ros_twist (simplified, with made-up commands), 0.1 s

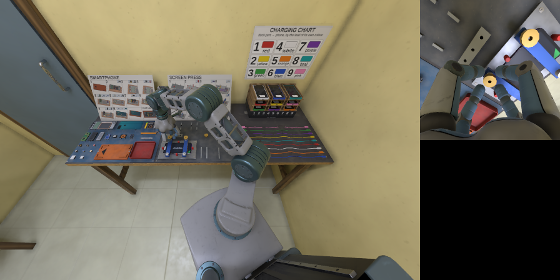R 593 107 67, -1 0 -100, -84 54 1, 34, tips 0 -27 157, 26 0 157, 0 26 157, -27 0 157. Base. Head -27 52. Camera 7 129 716, 55 -28 -79, -45 -89 0

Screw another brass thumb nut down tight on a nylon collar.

twist: {linear: {x: 0.004, y: -0.003, z: 0.000}, angular: {x: 0.00, y: 0.01, z: 2.10}}
gripper: {position: 0.034}
thumb: {thumb_x: 0.000, thumb_y: 0.000, thumb_z: 0.000}
index: {index_x: 0.000, index_y: 0.000, index_z: 0.000}
middle: {middle_x: 0.000, middle_y: 0.000, middle_z: 0.000}
ring: {ring_x: 0.000, ring_y: 0.000, ring_z: 0.000}
cmd_vel: {linear: {x: 0.000, y: 0.000}, angular: {z: 0.00}}
head: {pan: 0.00, tilt: 0.00}
